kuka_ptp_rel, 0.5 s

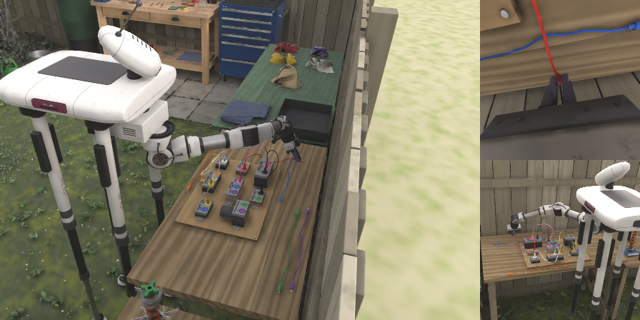R joints -29 95 -115 58 77 -69 88, 732 546 873, 49 3 -87, -7 100 -1, 10. Torso joints 666. Base. Camera 868 -1113 1984, -21 79 -57, 96 29 4

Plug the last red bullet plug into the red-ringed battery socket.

PTP_REL {A1 0.63, A2 -0.82, A3 13.94, A4 -14.56, A5 20.77, A6 -16.93, A7 -15.00}
GRIP(0.0)
SET_torso({t1 0.9})
